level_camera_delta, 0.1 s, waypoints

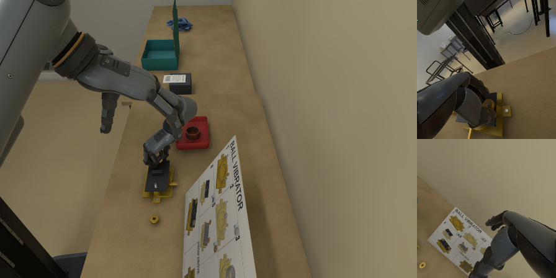R -117 305 371, 0 100 0, 99 0 13, 96, tips 17 -13 122, 29 106 123, 6 107 125, -18 107 121. L -180 717 673, 0 100 -1, 85 1 52, 22, tips 18 -25 124, 25 -64 124, 6 -63 123, -13 -42 57. Base. Camera 778, 0 68 74, 100 1 0

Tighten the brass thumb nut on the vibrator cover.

R500500500t500500500 L498502499501416501508t500502499i500496500m500495500r500500500 B500500500
